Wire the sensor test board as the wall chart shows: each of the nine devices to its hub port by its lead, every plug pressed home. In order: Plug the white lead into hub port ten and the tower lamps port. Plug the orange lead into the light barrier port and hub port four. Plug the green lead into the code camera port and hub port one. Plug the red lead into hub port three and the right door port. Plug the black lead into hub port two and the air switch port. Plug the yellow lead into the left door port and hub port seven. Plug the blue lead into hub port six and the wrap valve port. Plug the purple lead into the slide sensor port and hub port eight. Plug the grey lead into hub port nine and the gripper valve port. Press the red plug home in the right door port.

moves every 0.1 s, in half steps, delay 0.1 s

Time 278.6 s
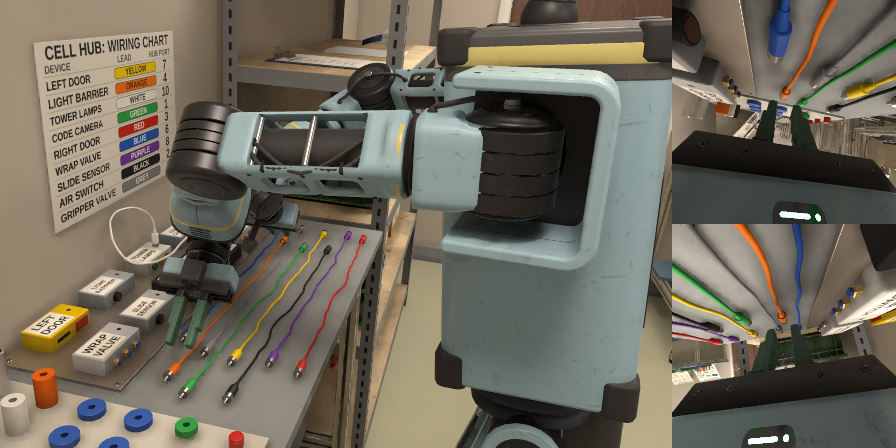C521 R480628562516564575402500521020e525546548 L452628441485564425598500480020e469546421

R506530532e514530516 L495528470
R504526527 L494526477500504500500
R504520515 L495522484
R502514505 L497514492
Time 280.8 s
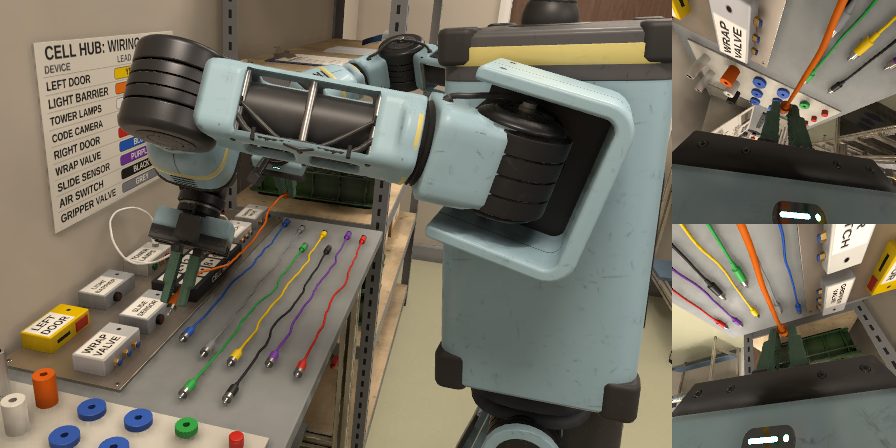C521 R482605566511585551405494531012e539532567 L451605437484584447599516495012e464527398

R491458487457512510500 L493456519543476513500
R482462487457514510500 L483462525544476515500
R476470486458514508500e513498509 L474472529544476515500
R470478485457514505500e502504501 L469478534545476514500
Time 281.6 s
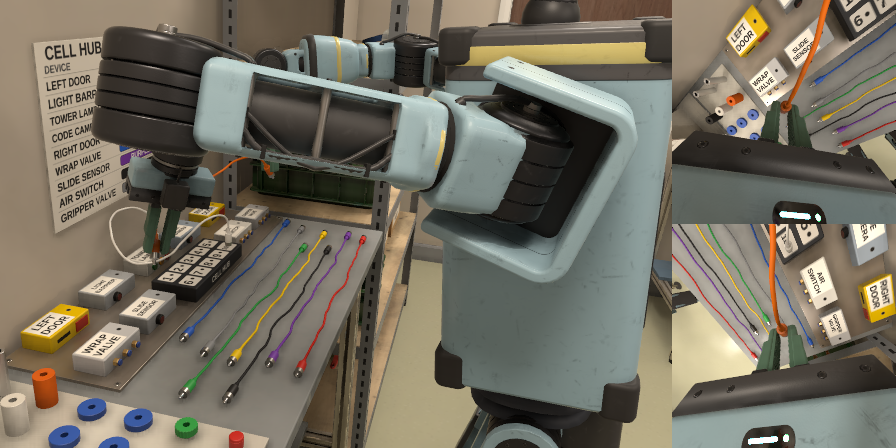C521 R471592560503599489414508551012e546531573 L441592450475597503587521545012e467522375

R448504478461520510500 L443504554545476514500e496522494
R444506474462520512500 L438504561545476514500e496524504
R440504463463520515500 L434504572544476515500e492532521
R438500451467520517500 L432502586541476516500e488534541
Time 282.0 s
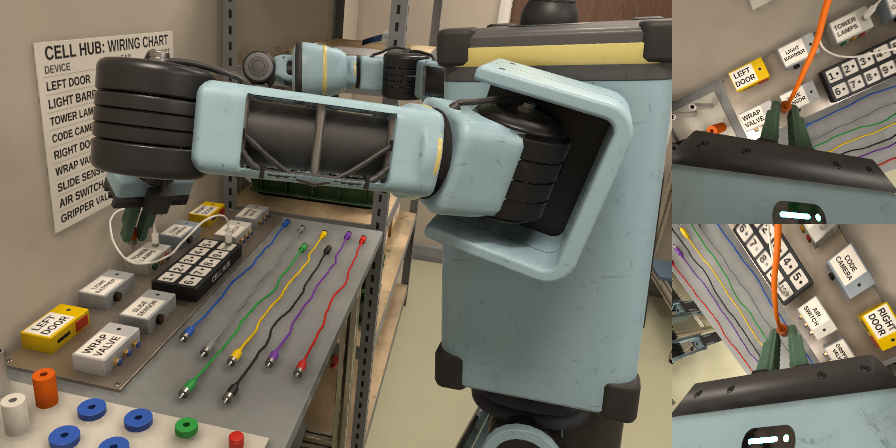C521 R459592554491592461422518560012e541538569 L428593463463588528575511566012e466528373

R442510437473516518500 L435508597532482512500e485536569
R447514428483510521500 L440512606522488509500e487534588
R452526426494506526500 L446526607512494506500e494534605
R461554431503502529500 L457554595e501542608
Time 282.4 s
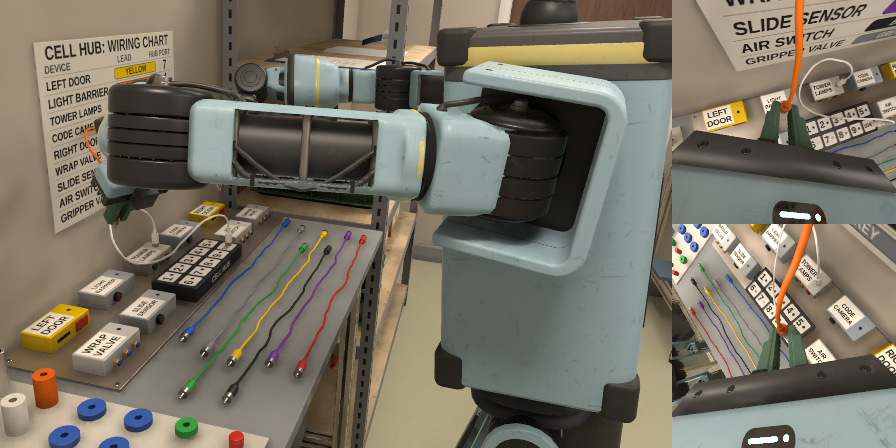C521 R446594541474582448425517564012e538544565 L415595485452578541565500576012e463534387

R472582452506500528500 L471582566e507552584
R486602475504500522500 L487602534e511560555
R496596489502500514500 L498598513e511556532
R500566496 L501568503e509538518
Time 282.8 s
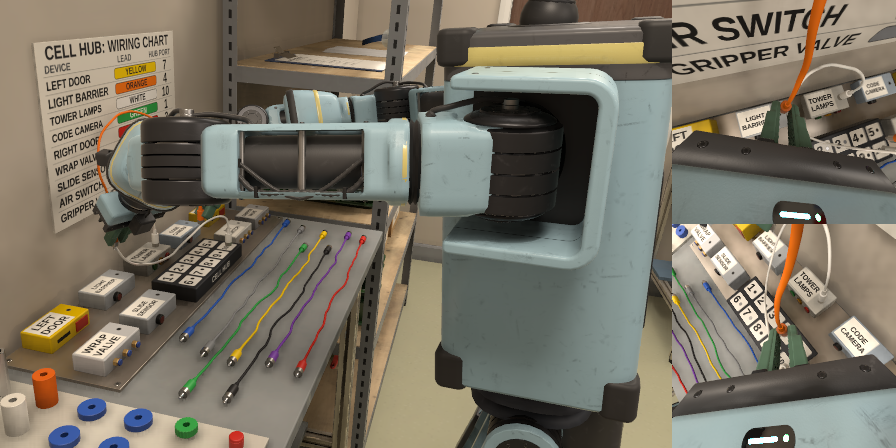C521 R441614532459577451424500565012e539558563 L410615497452577542565500576012e465548407

R502536501 L503538499
hold
R502502501
hold
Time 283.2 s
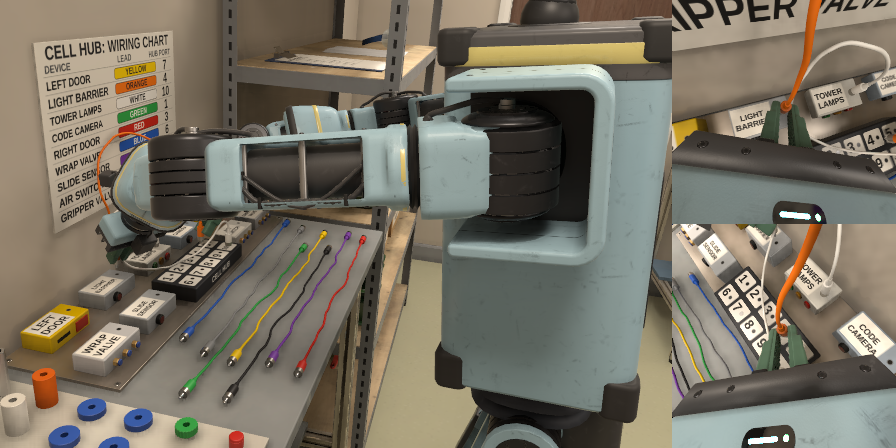C521 R441619532458577451424500565012e539560562 L410619497452577542565500576012e466551408

hold
R500502500
R500504500 L500504500
R500510500 L500508500
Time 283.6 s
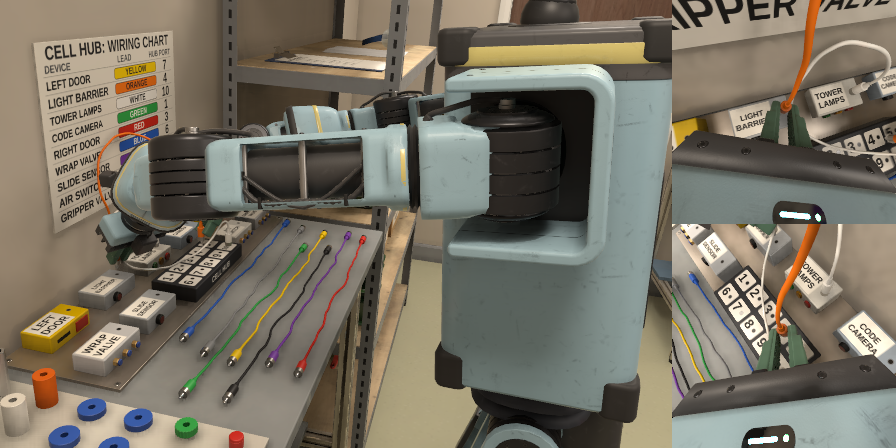C521 R441619532458577451424500565012e539560562 L410620497452577542565500576012e466551408

R500514500 L500512500
R500514500 L498512499
R500512500 L500512500
R500514500 L500512500
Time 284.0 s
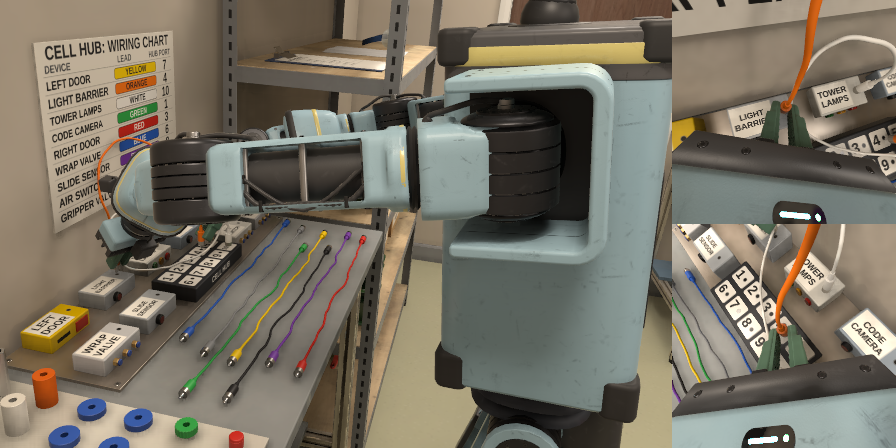C521 R441622532459577451424500565012e539561561 L410622497452577541565500576012e466552408

R500516500 L500514500
R501520498 L500518500
R501524498 L500522500
R503528499 L500526500
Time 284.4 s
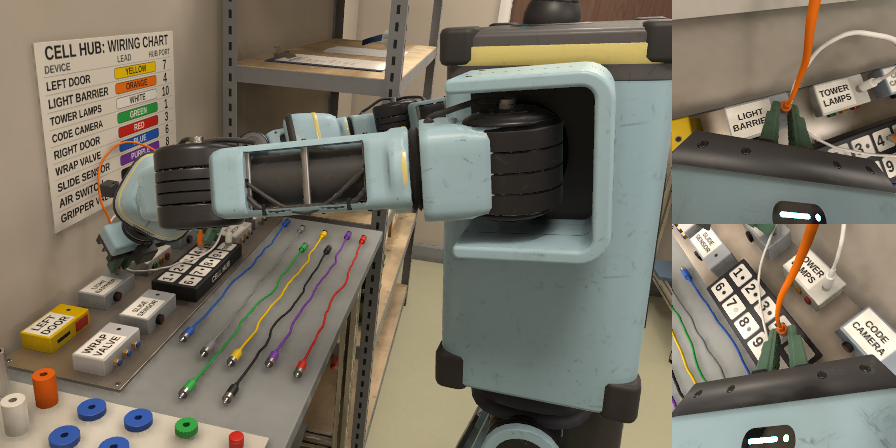C521 R441623532458576451424499565012e538563560 L410624497451576542565500576012e467554409

R501528498501500498500 L500526500
L500520500
hold
hold
R500510500501500498500 L500508500498500499500
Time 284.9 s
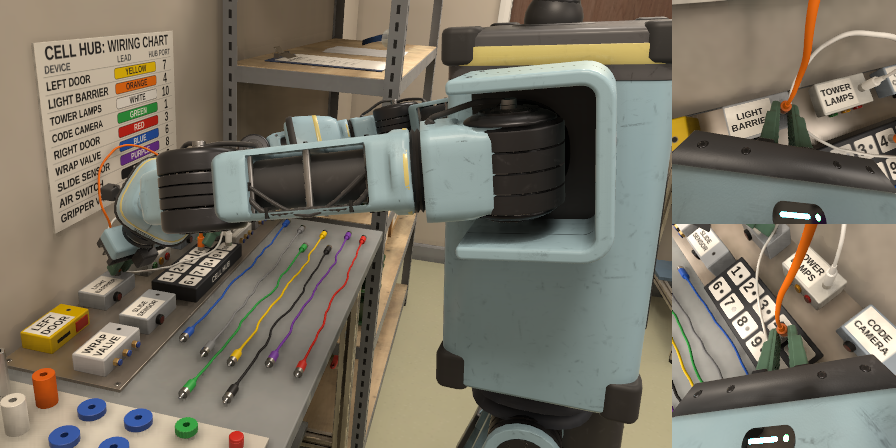C521 R441625532457576451424499565012e538564560 L410625497451576542565500576012e467555409

R500500500500500500500 L500500500500500500500
hold
R500500500502500501515 L500500500498500499515
R500500500502500501508 L500500500500500500508
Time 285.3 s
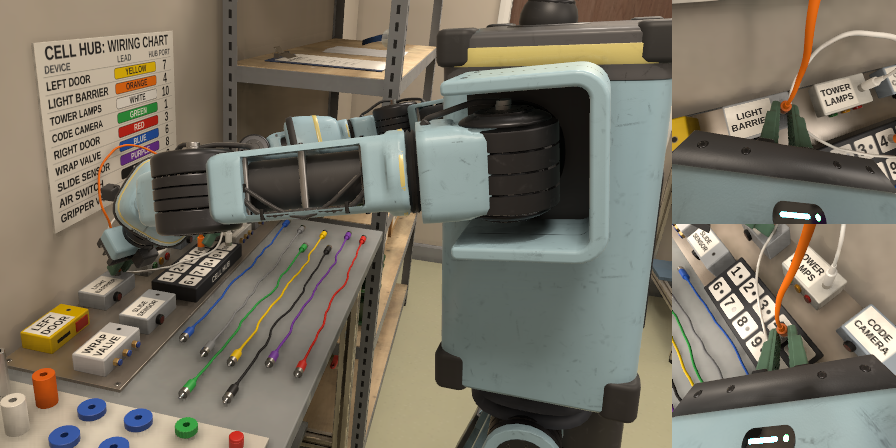C521 R441625532457576451424499566012e539564561 L410625497451576543565500576012e467555408

hold
hold
R504500502e501492503 L501496498
R509478509 L510476494
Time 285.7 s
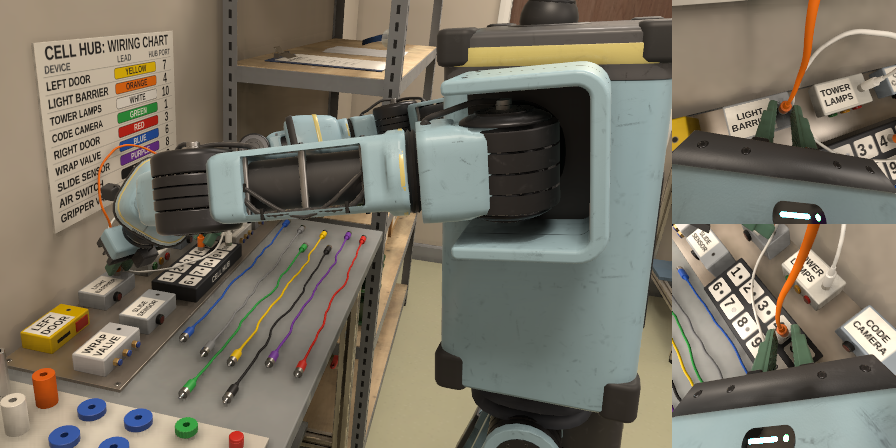C521 R441624532457576452425498566020e539563561 L410625497450576543565500576020e467555408

R515448519 L519448485498500499500e488460467
R525420522503498499500 L527420478496502498500e486440457
R530404520509496496500 L535406471491506495500e489430454
R534412517522494488500 L538412465476512490500e493426470
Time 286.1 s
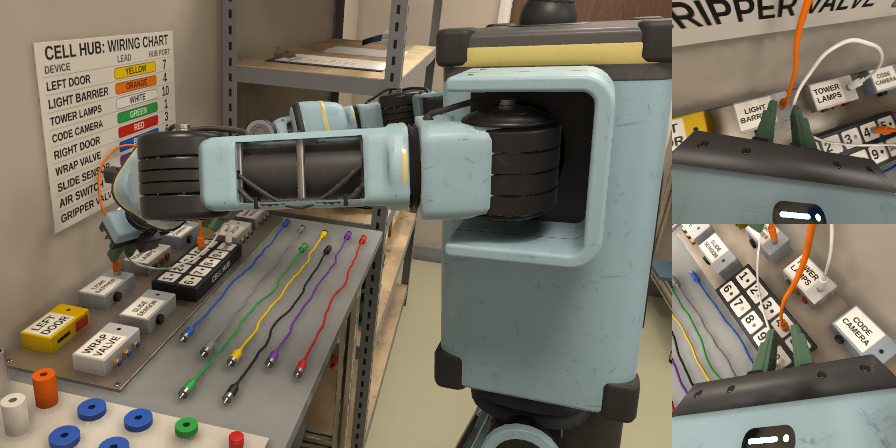C521 R444614535457577453424498565020e543557568 L413614494451576542566501575020e464547402

R536436514532492480500 L540434460462520486500e497432492
R538456514538490479500 L544456457455524482500
R538462514541490480500 L542462456454524484500
R541480512542490479500 L546480454455524482500
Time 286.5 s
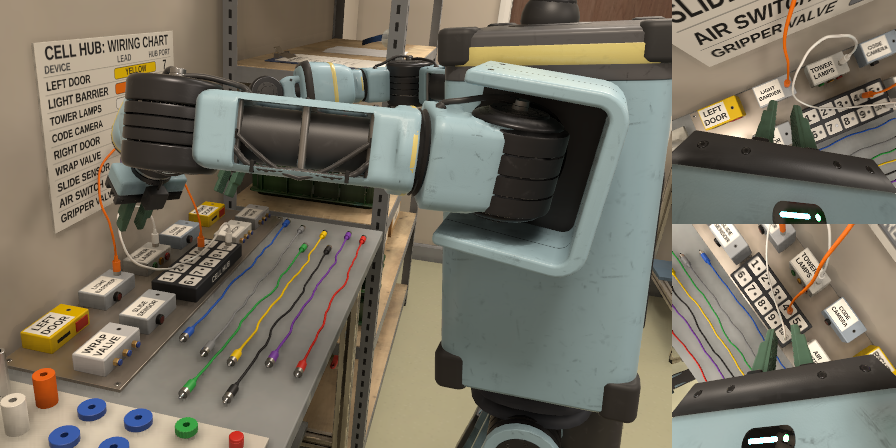C521 R452597538468589468421493560020e544540571 L422598486462588528575512565020e464532397

R539488511539490480500 L547488452455524482500
R542496510539488480500e482458482 L547498447454524484500
R544506511539490480500 L548506446454522484500
R544514511539490480500 L548514446456522485500e503486520
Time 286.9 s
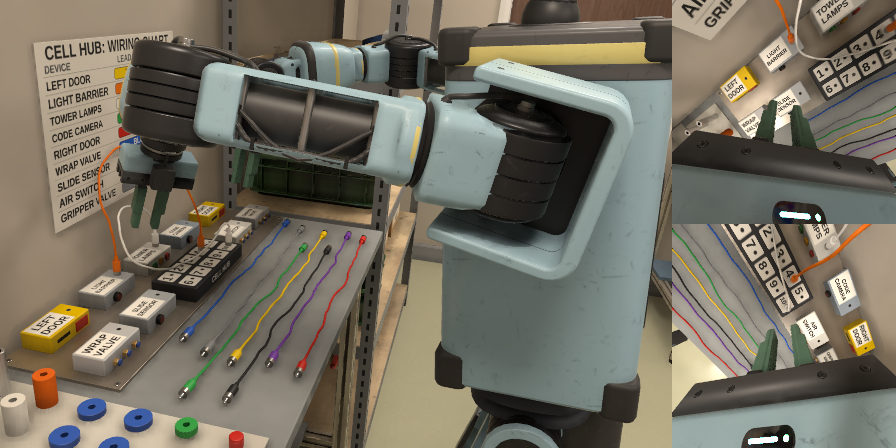C521 R461594540485599495415489551020e541530569 L431595475475597503587521545020e464526400

R546520512539490480500 L551520443454524484500e503490520
R546528512539490480500 L550528440454524484500e502500519
R546536512541490480500 L551536438455522482500e501510521
R547542513541490480500 L549544438457522483500
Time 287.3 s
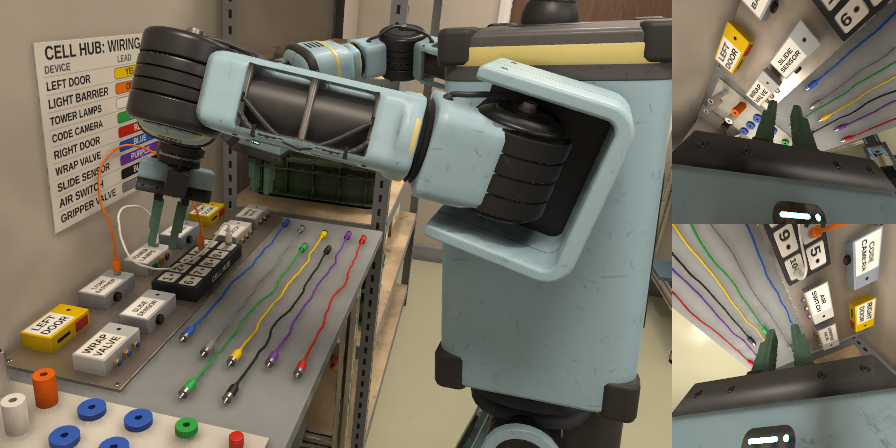C521 R471598543499597523410489542020e537526564 L442598462483595474595523521020e465524403

R550548512540490478500 L550550436456524485500
R549556514539490480500 L549558435456524485500
R546564515539490480500 L547564434454522484500
R545572518539490480500 L542572434456522485500e503546533
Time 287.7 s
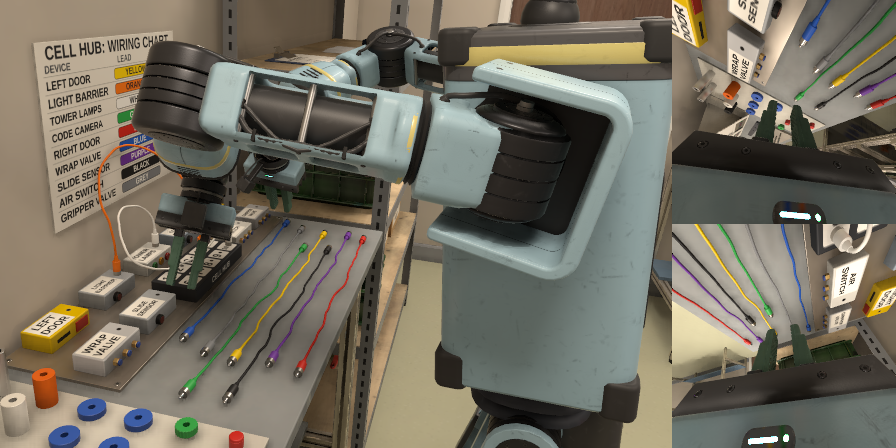C521 R481609545511585552405493532020e531529558 L452609448486584447599515498020e465530407

R541576521539490481500 L536576438458522486500
R529564519529494488500e479546462 L523564451470516489500
R516550517517496493500 L512552468481510493500
R506528510506498496500 L504528484
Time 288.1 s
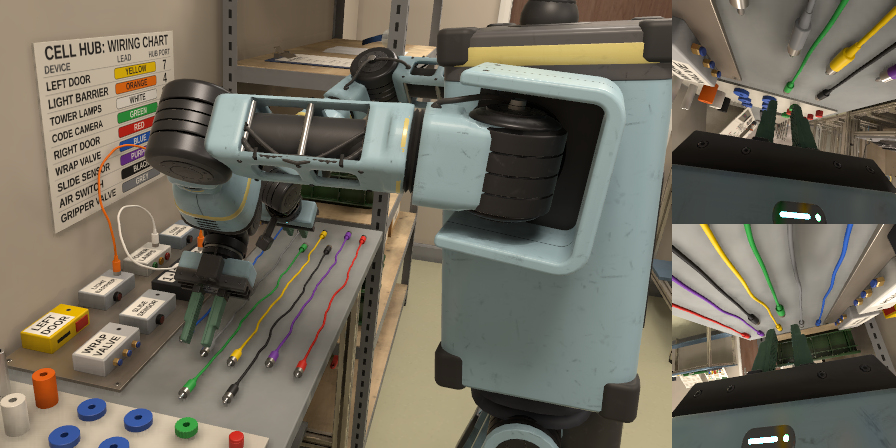C521 R490624549518566573403499525020e525540549 L459624435484567427598502480020e466540413

hold
R500500500500500500500 L500500500500500500500
hold
hold
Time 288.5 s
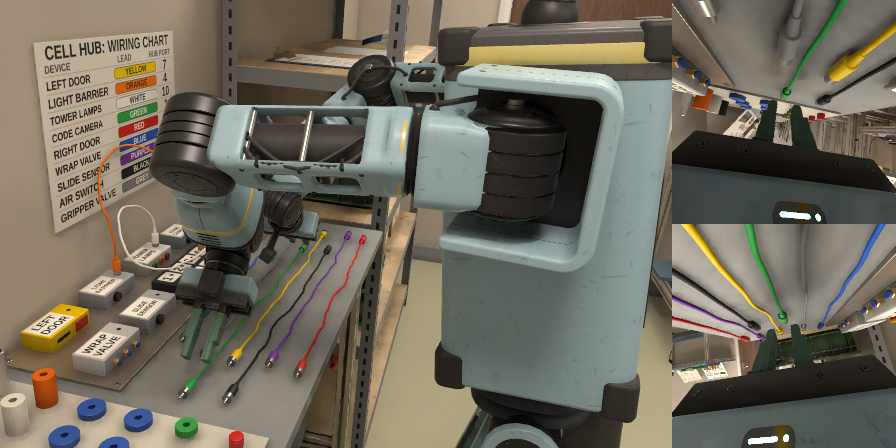C521 R491627551518564575403499524020e525542548 L460627433483564425598500478020e467543414

hold
R503512517 L497512483
R506522532498500499500e515518523 L496524469
R507528535e520528528 L495530466
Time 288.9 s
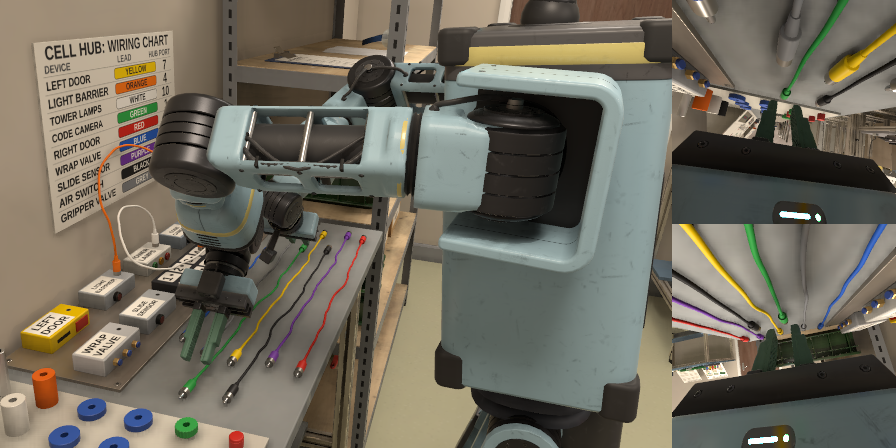C521 R491628552518564575403499524020e525543548 L459628431483564425598500478020e466544413

R506526528e515524519 L495526475
R505522516 L496520485
R501516507 L500516491
R501510503 L500510496
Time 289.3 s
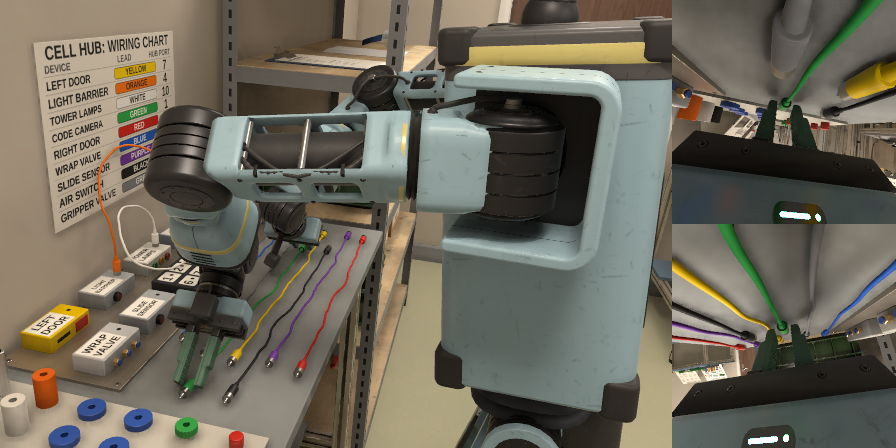C521 R493634558518564575403500524020e528548552 L458634426483564425598499478020e466546410

hold
L498506499
R500508500499500502480 L498506499500500500480
hold
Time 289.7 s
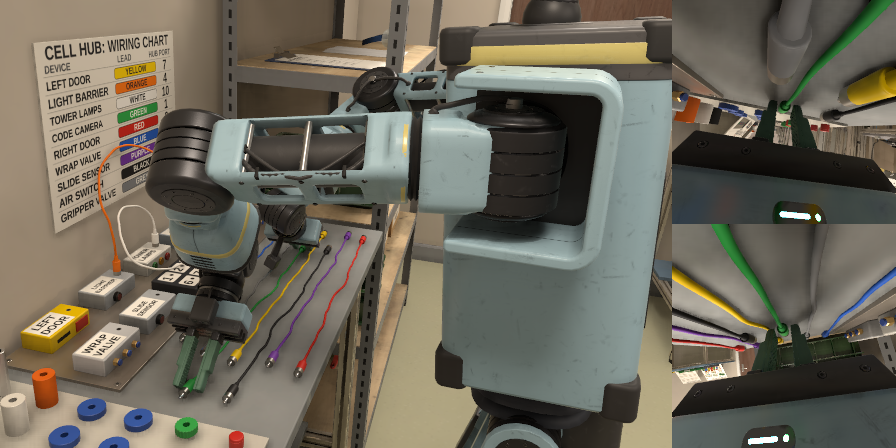C521 R493634558518564575403500524018e528549552 L459635425484564425598499478020e466547410

hold
hold
hold
hold
R499472502496500503500 L500472500
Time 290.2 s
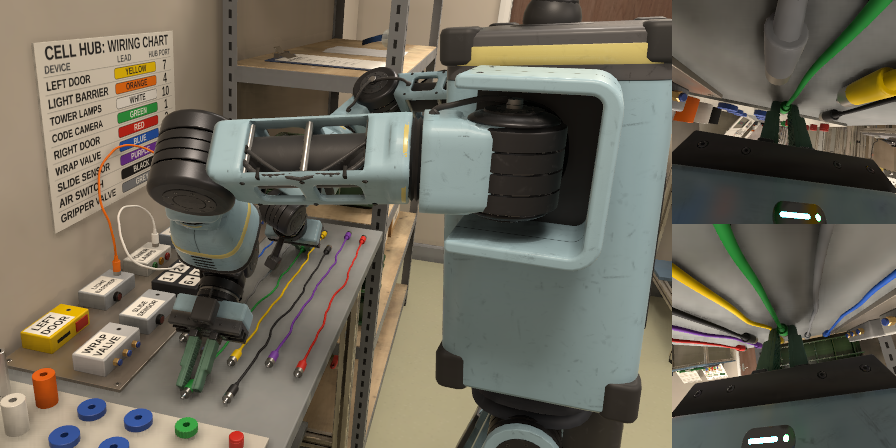C521 R493634558519564575403500524012e528549552 L459635425484564425598499478012e466547410

R500434500493504505500 L502436501508498502500
R500398500486512515500 L504400504521492504500e488412444
R503390495477518524500 L511392505534488504500e494406423
R502398492469524529500 L512400508540486505500e502418407
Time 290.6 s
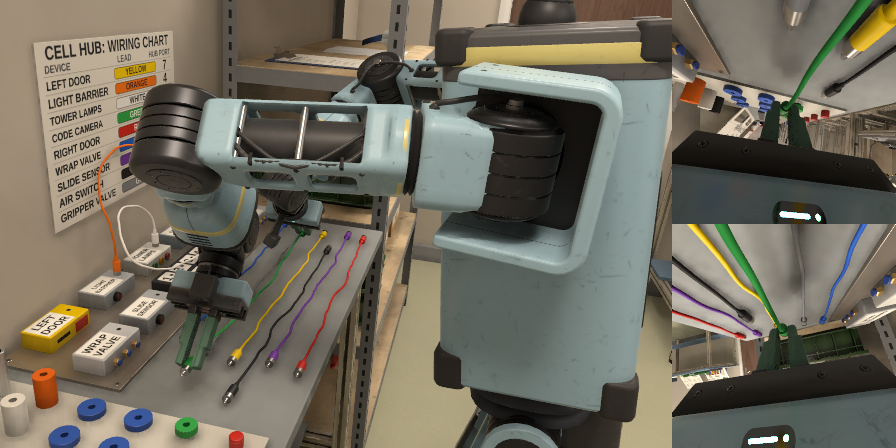C521 R493622558517569570404496528012e531539559 L459622426484569430598502480012e464537403

R498412490466526532500 L508414511545484505500e508436403
R494432490464526531500 L506432514546484503500e514456406
R486444493464526531500 L501444521546484503500e516470414
R474452498465526534500 L493452532547484501500
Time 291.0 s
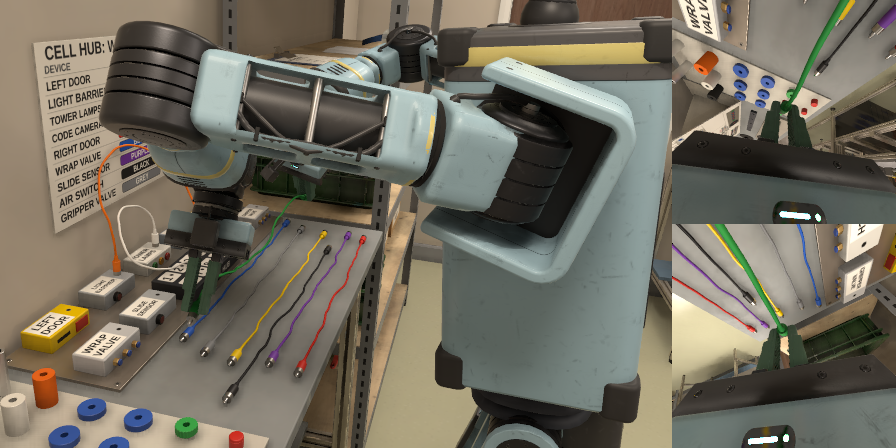C521 R492602556509587549414483547012e545527571 L461603428488588454599510493012e465522383

R467466503465524534500 L488466541546484498500
R453474508465524534500e542502528 L478472552545482500500
R443480511465526534500e534506522 L472478560545482500500
R435488514465524534500e525516517 L468486567545482500500
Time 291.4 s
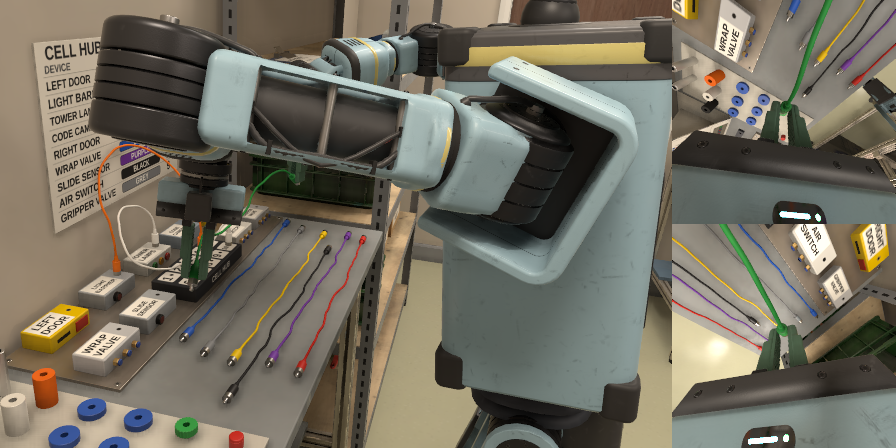C521 R485594556492597524430477568012e556525579 L459594437492599486599509510012e468520370

R429494516465524534500 L465494574545482500500
R419500518465526534500 L459498585545482500500
R412504518465526534500 L457502590545480500500
R404506521464526536500 L452506599546480503500e490526524
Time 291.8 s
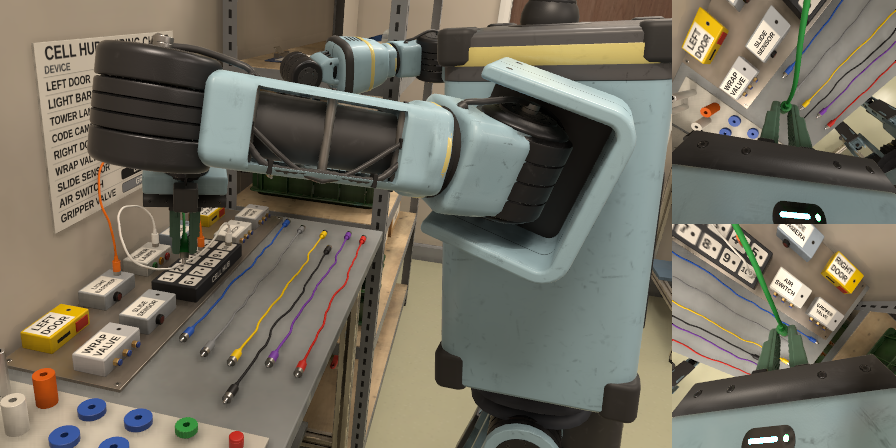C521 R470591560469595503450481585012e559530581 L452592453493598518597502525012e468525368

R398506520466524537500 L449506604544480506500
R387506515467524535500 L452504617543480508500
R385510507471522530500e445540463 L458508622540484509500
R397522504484514519500 L466520608526490511500
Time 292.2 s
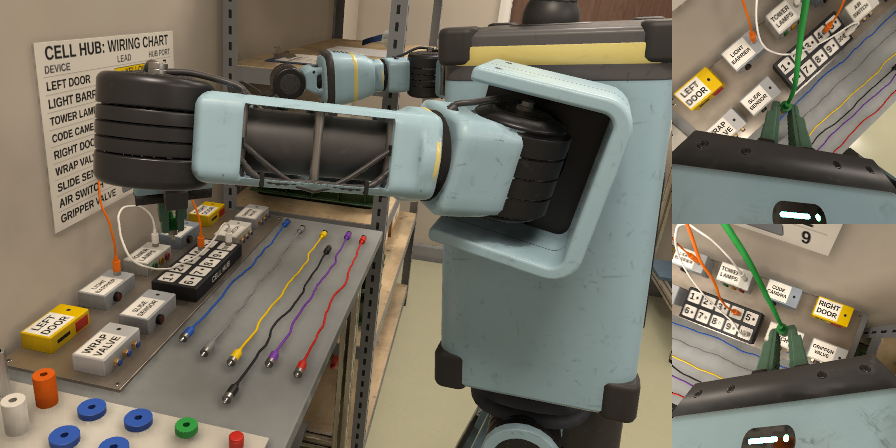C521 R448592565445583488471494595012e554539579 L442593476486587547592494540012e465531376

R414534506 L470534590513496513500
R433554504499500502500 L477554571506500514500e496532570
R458588499 L485590546504500513500e499546555
R479608496 L495608524501500512500
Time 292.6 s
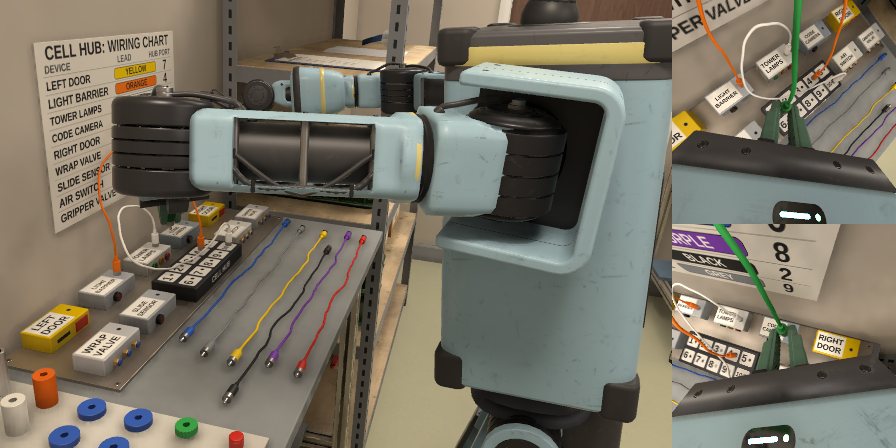C521 R429599567438577485477500597012e539547566 L435600496477579557590496543012e463538391

R494596495 L501596507
R497562496 L502562501
R501530498 L503530499
R502510496 L503510499500500500500
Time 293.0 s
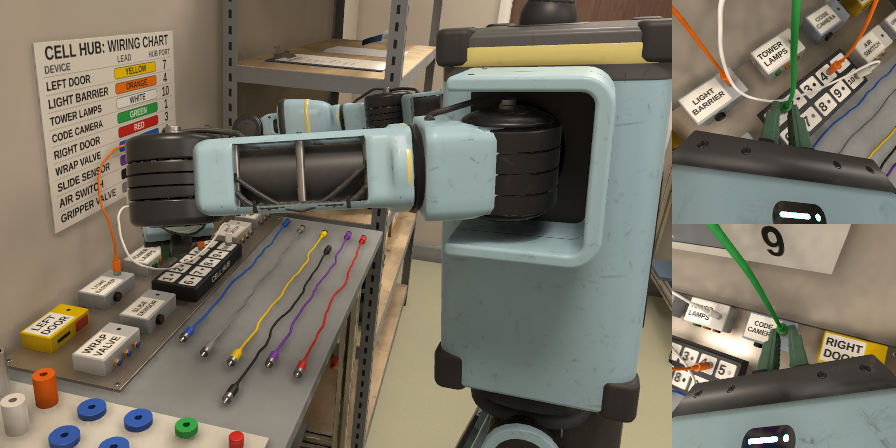C521 R426618567437577486477499597012e533558557 L434618499473577558590500543012e464549397

R501502498
hold
hold
L500502500
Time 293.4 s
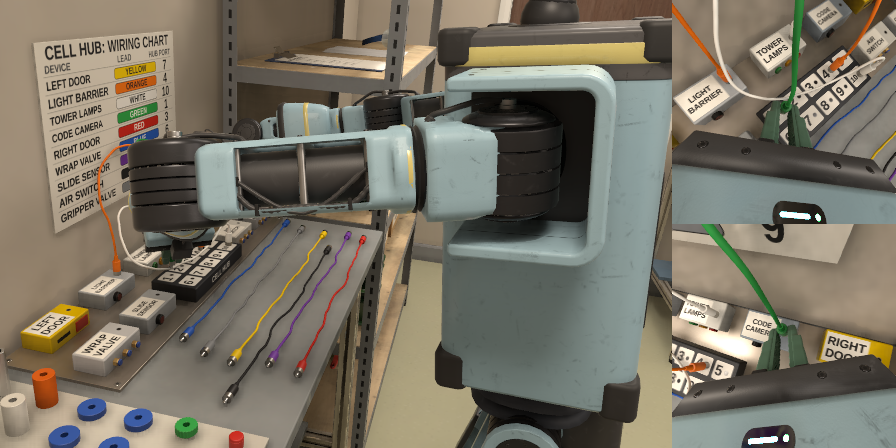C521 R426619567438577486477499597012e533559556 L435619499473577558590500543012e464550397

hold
R500504500 L500506500
R498512499 L500512500
R499514497 L500514500
R498512499 L500512500
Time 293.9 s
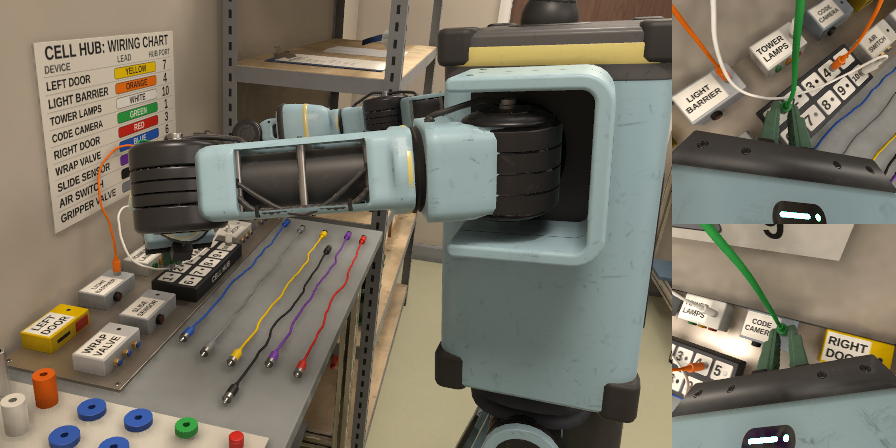C521 R426620567438577486477499597012e532559555 L435621499473577558590500543012e465550397

R500512500 L500512500
R501514498 L500514500
R500516500 L500516500
R500520500 L500520500
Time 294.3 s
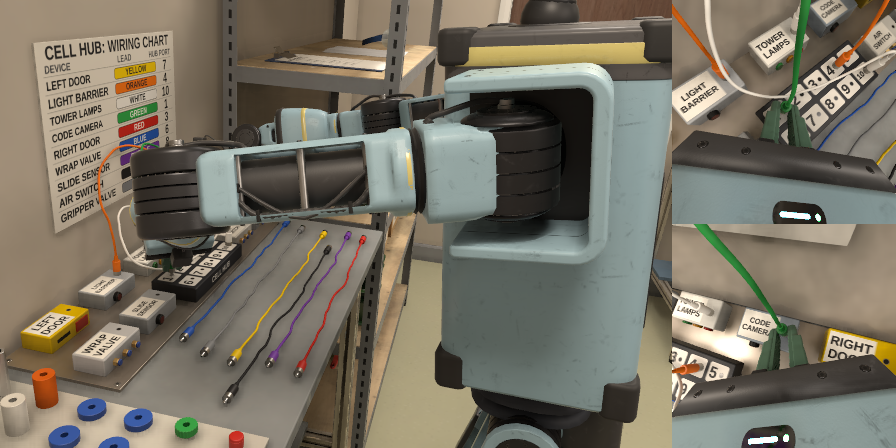C521 R426622567437577486477499597012e532561553 L434623500473577558590500543012e465552397

R500524500 L500524500
R498528499 L500528500
R498526499499500497500 L500526500
hold
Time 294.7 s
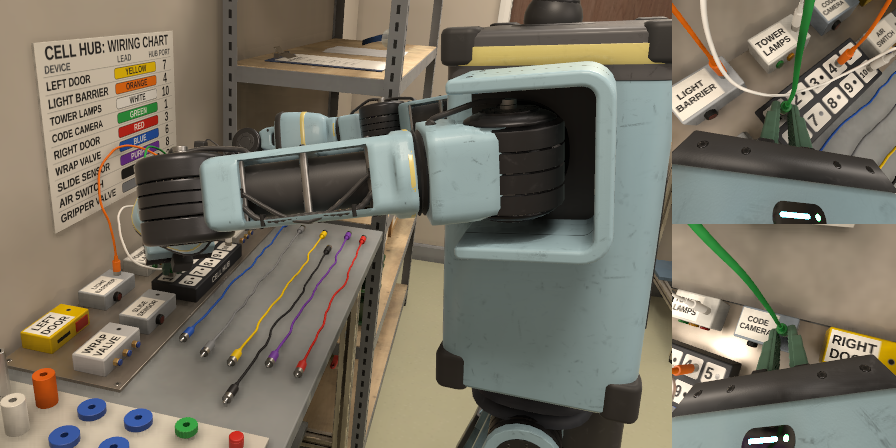C521 R426624567437576486477499597012e530562549 L434625500472576559590500543012e465554398

hold
R500508500501500498500 L500510500498500499500
R500498500500500500500 L500500500
L500498500498500499500
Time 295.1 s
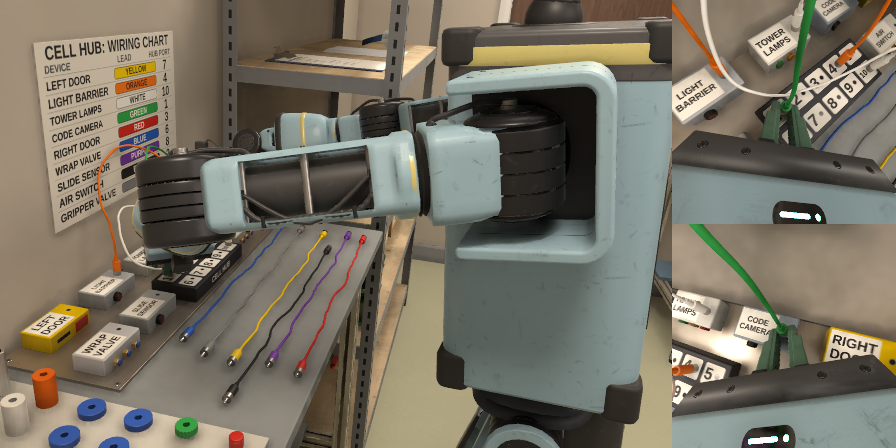C521 R426624567436575486477499597012e531562551 L434625500472575560590500543012e465554397

R500498500500500500514 L500500500500500500515
R500498500502500501508 L500500500500500500508
hold
hold
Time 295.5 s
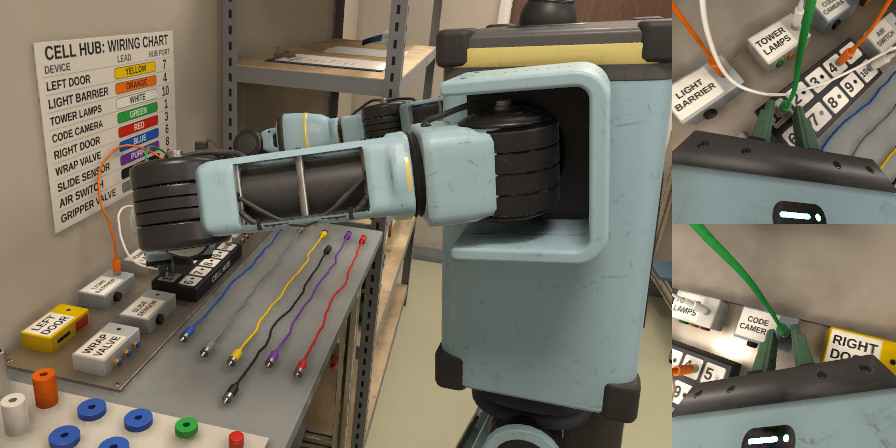C521 R426624567436575486477499597020e533563554 L434625499472576559590500543022e465554397

R502498501 L501498498e499490502
R513478502 L507478490
R524450505e537464564 L512450481
R539422506502498496500e548440578 L521422472497502501500
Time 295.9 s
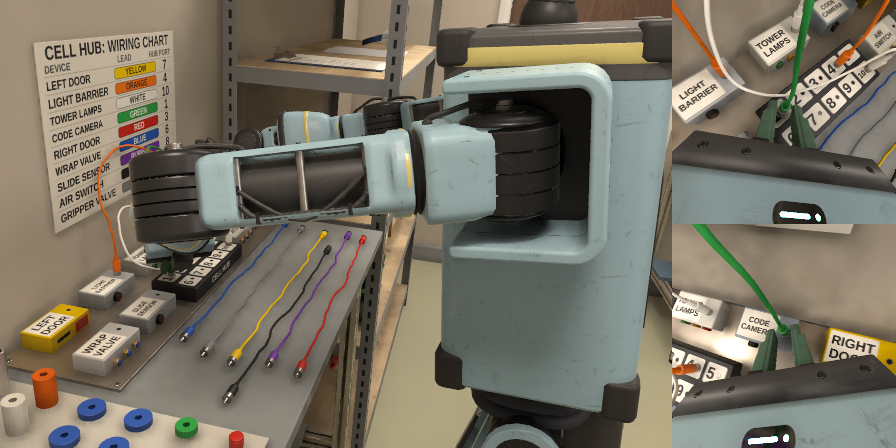C521 R427622567436575486477499597020e535561557 L435623499472576559590500543020e465552396

R553408502506494492500e551430573 L531408469491504500500
R564418501515488483500e542428555 L539418466478508495500
R569428501527480473500e528426534 L544428466462512494500
R572452499532476467500e517436520 L548452466454514493500
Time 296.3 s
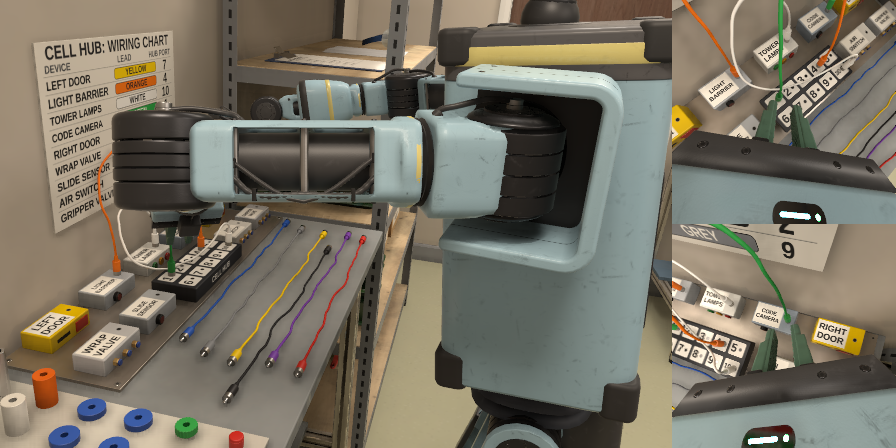C521 R437603567441580488473494596020e545546572 L441604492474580554592503540020e463538388

R576466500533476465500 L553466466453514492500
R580476500533476465500 L556476465454514493500
R583484499535476466500 L559486463454516494500
R589496498533476465500 L562498462452516494500
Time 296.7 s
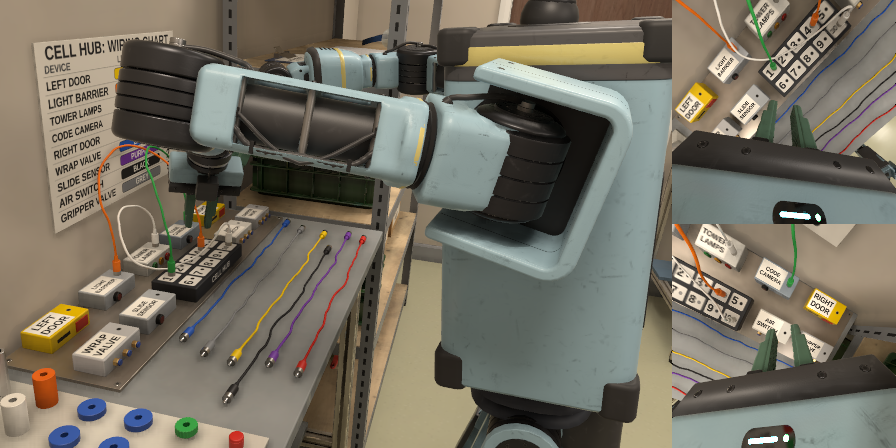C521 R454595567463593500454481587020e549534576 L452595484481594527595511528020e464525394

R590504499533476465500e514468507 L562506462452514494500
R592514499532476467500e512472506 L565514461454514493500
R595520499535476466500e512480504 L568520458454514493500
R597526500535476466500e508488502 L569528456454516494500
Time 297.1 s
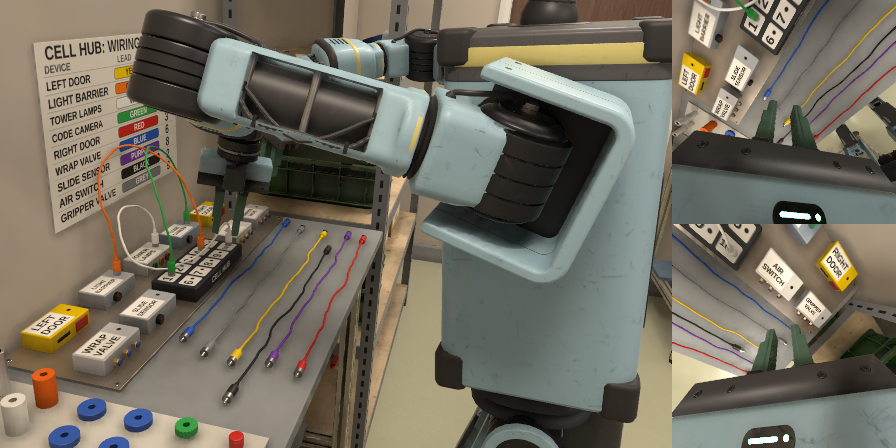C521 R473595566485597519434476571020e553528578 L465596475486599495598515512020e466520404

R598532500533476465500e504492502 L569534456454516494500
R603544500533476465500e499502502 L570544455454514493500e511518566
R600550501532476467500e495510497 L569548456456514494500e515526568
R597554502534476468500 L567554456455514495500
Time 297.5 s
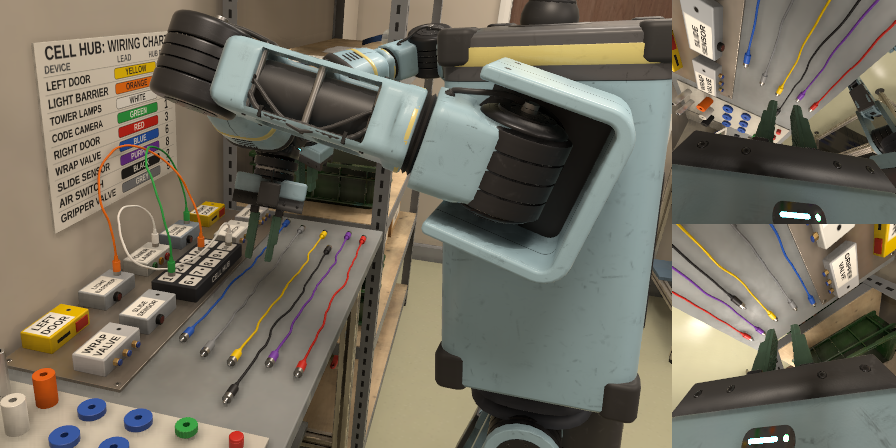C521 R495603565503591542417479552020e555526579 L480603465487592464599512496020e468522417

R597562504534478468500 L566562453455514495500
R596574506533478465500 L563572451454514493500
R582574510531478469500 L553574453458514494500
R559566512523482476500 L536566460469510495500
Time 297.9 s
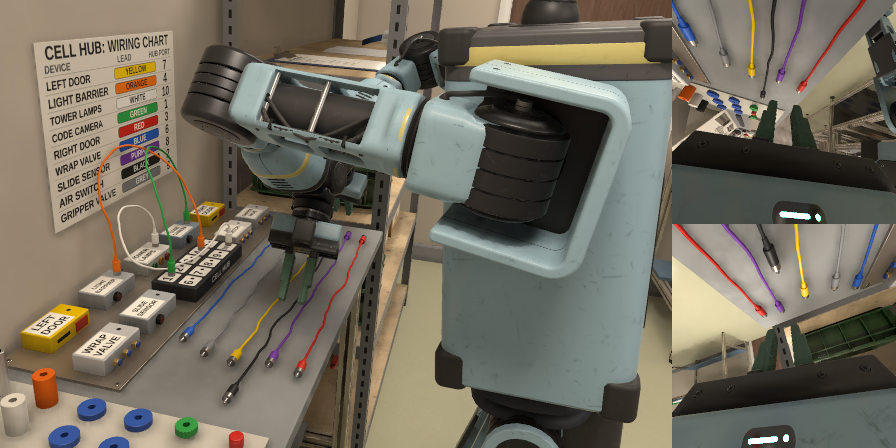C521 R516616566515575564406491533020e551532577 L494616455484576436598505482020e473533431

R536554514514490485500e478536482 L519554471479506496500e518548527
R515530510508496493500 L507530486
R505512503 L503512495498502499500
hold
